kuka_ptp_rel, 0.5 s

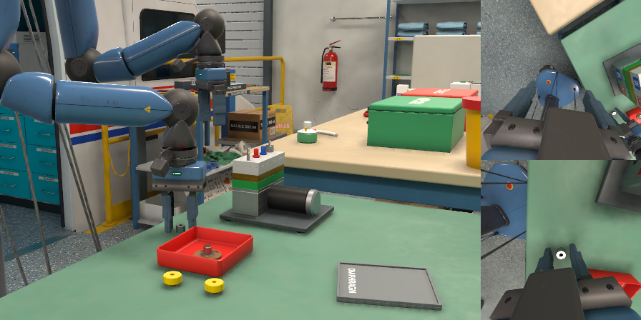R joints -11 -12 97 0 -85 -69, 346 -161 14, 0 0 -100, 98 -17 0, 34. L joints -8 -1 116 0 -113 26, 414 170 178, 3 0 -100, 31 -95 1, 94. Torso joints 801. Base. Camera 386 -1166 347, 7 98 -20, 100 -7 0

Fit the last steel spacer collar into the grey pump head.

R: PTP_REL {A1 -0.10, A2 -0.25, A3 0.12, A4 -0.13, A5 0.56, A6 0.11}
R: GRIP(8.5)
